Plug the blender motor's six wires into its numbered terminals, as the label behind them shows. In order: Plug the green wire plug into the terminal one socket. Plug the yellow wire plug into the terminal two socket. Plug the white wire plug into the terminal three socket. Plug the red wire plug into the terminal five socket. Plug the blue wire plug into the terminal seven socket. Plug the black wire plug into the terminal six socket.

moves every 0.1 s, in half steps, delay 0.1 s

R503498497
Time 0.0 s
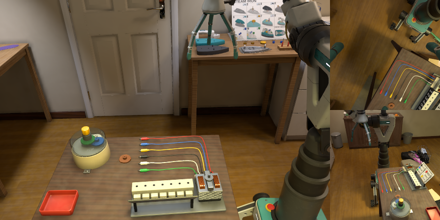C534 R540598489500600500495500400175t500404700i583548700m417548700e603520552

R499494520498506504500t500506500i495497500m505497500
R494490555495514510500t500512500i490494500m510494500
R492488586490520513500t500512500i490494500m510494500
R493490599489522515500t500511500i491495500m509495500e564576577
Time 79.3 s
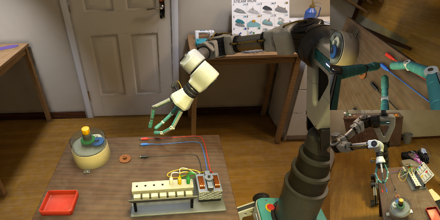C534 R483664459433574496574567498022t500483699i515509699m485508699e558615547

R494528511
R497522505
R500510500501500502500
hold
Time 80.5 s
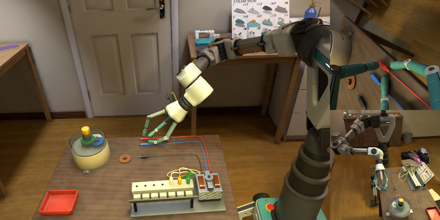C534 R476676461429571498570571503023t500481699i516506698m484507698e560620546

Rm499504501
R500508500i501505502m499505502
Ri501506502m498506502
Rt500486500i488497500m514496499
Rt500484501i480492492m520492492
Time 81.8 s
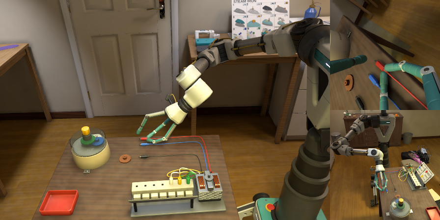C534 R476678461429571498571571503028t500453700i508501696m493501696e560621546

hold
hold
R503488497
R502476496
R502452487499502498500
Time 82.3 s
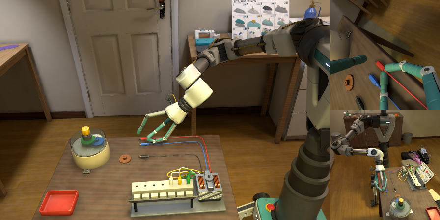C534 R476677461429571498571571503029t500453700i508502696m494501696e560621546

R502432477496506495500
R502416459486516483500e460470469
R503414445472528471500e449470449
R502420435463538460500
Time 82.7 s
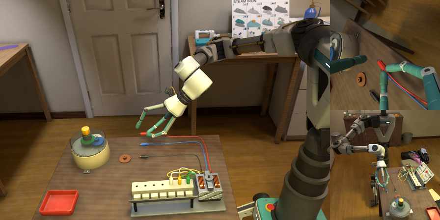C534 R476665456435576498576565492029t500453700i508504697m494501695e554616541

R501432433458544454500
R502442432457546453500
R501448431455546451500
R501456428454546453500
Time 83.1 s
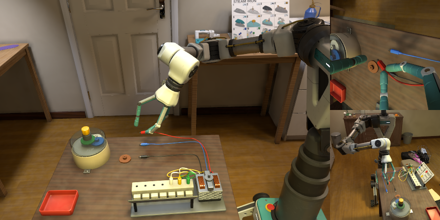C534 R478656446454588492583540462029t500453700i508504697m494501695e547614532

R503460426454546453500
R503466424454546453500
R503470424455546451500
R503478424454546453500
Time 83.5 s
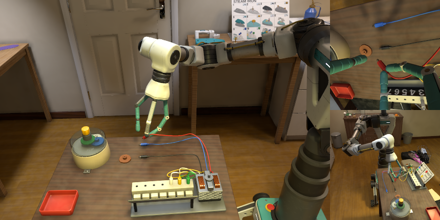C534 R479650433477594477575502434029t500453700i508504697m494501695e542615519

R504484425455546454500
R506490427455546454500
R507494431457546453500
R506498437459542456500
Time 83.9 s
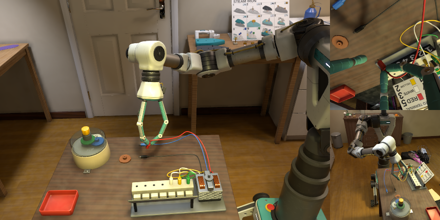C534 R481647418494590456549464421029t500453700i508504697m494501695e540620510

R506504442462540459500
R505508448464536465500
R507512447468532469500
R507518447476526476500
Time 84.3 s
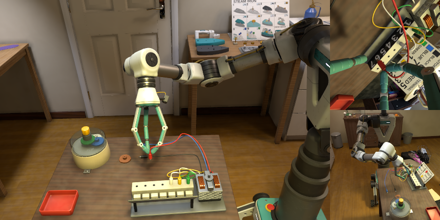C534 R483648408503578438519438424029t500453700i508504697m494501695e543628504

R506524445482518482500
R508530451488510489500
R507532462
R505526475499502498500
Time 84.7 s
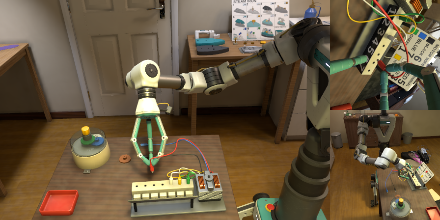C534 R483652399504571429504429429029t500453700i508504697m494501695e545635500

R503518485
hold
hold
hold
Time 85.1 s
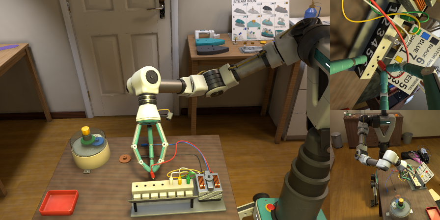C534 R484655396504571429503429429029t500453700i508504697m494501695e546637498

hold
hold
hold
hold
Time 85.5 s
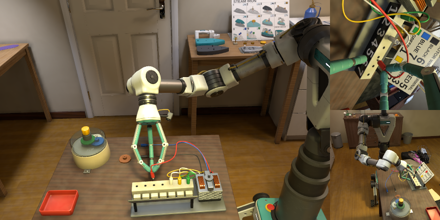C534 R484655396504571429503429429029t500453700i508504697m494501695e546637498

hold
hold
hold
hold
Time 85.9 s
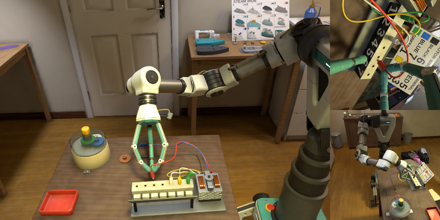C534 R484655396504571429503429429029t500453700i508504697m494501695e546637498

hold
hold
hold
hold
